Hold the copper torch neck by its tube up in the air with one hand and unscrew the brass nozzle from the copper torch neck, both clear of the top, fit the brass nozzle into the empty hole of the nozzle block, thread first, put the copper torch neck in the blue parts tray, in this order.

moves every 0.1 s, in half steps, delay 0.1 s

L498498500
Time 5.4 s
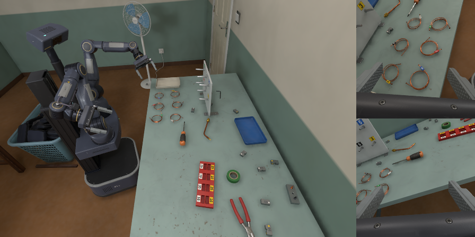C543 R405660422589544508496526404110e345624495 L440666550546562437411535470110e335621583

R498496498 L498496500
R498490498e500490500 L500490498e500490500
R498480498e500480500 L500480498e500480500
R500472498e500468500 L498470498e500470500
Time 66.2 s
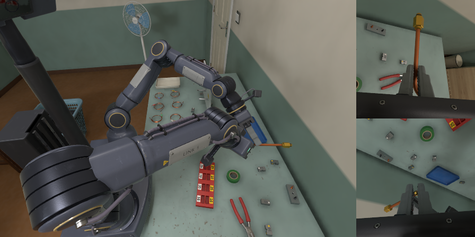C543 R546629347547583529432513572007e459560283 L564633355548565441485440422007e480584443

R500498500472480476500 L498500500
R500498500474482476500
R500498500474482478500 L498500500
R500496498472482478500
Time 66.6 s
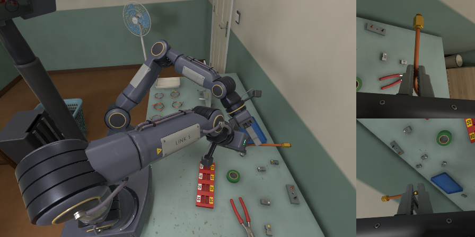C543 R547629347557579520427538557007e458559284 L564633355548565441485440422007e480584443

R500496498472482476500 L500498500
R498496498474482476500
R498498500474482476500
R500498500472482476500 L498498502
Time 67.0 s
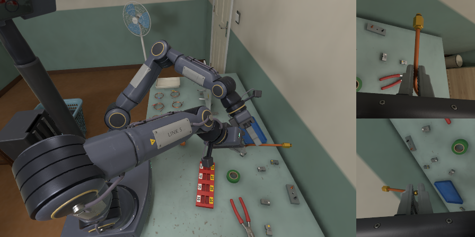C543 R547629346568572513429560538007e457558285 L565633355548565441485440422007e480584443

R500498500472482476500
R498496498474482478500
R498496498472482478500
R500496500472482476500 L500498500
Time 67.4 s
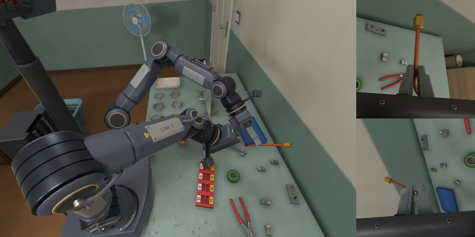C543 R547628346578562510437576515007e456558286 L565633355548565441485440422007e480584444

R500498500472482476500 L500500500
R500496500474480476500
R498496500474482476500 L498498500
R498496500472482476500
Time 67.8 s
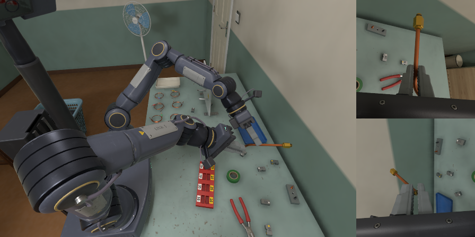C543 R548628346586550509450586491007e457558287 L565633355548565441485440422007e481585443

R498496500474484478500
R498496500483488485500
L498498500
hold
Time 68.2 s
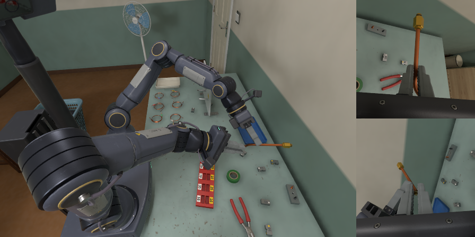C543 R548628347591541511463589473007e458558288 L565633355548565441485440422007e481585444

hold
R486492488498500500500 L510508512
R480488477496498503500 L525518526500498500500
R501506482489492506500 L530526544502490502500
